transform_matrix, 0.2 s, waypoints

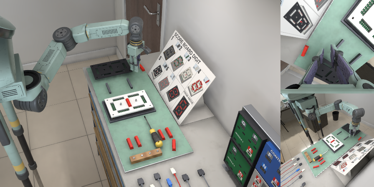R 771 166 109, -1 -1 -100, -80 -59 1, 20. Base. Camera 333 -1082 1115, 26 69 -67, 94 -34 0
matrix: 0.594 -0.804 -0.008 0.771 -0.804 -0.594 -0.011 0.166 0.004 0.012 -1.000 0.109; gripper: 0.020
base: 0.000 0.000 0.000

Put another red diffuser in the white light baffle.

matrix: 0.344 -0.939 0.003 0.805 -0.939 -0.344 -0.002 0.223 0.003 -0.002 -1.000 0.108
